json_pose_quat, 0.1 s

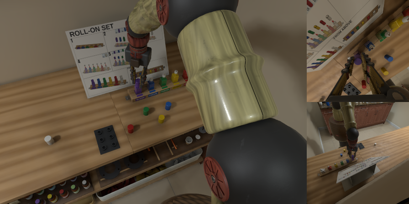R 563 391 104, -1 0 -100, 7 -100 0, 24. Base. Camera 11 172 796, 55 14 -82, 33 -94 6
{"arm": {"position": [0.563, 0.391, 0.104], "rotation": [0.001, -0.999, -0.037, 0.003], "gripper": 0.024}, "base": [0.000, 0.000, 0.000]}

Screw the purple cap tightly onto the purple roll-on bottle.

{"arm": {"position": [0.562, 0.392, 0.104], "rotation": [0.002, -0.999, -0.036, 0.002], "gripper": 0.014}}
